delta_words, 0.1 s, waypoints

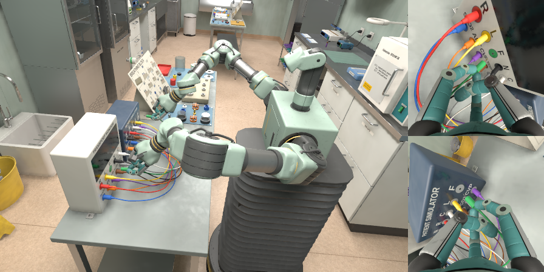R -204 639 1044, -68 73 5, 73 68 -6, 15, tips 0 28 103, 9 1 144, -9 1 144. L -227 641 669, -67 74 0, -74 -67 1, 15, tips 0 -29 103, 8 -2 145, -9 -4 146. Base. Camera 1614, 4 58 81, 100 -7 0

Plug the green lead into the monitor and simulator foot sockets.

R left 11 down 6 near 1 ccw 1 close 15t500500500i487499494m514498493 L left 10 down 5 away 3 cw 1 close 15t500500499i486501493m513502493 B500501500
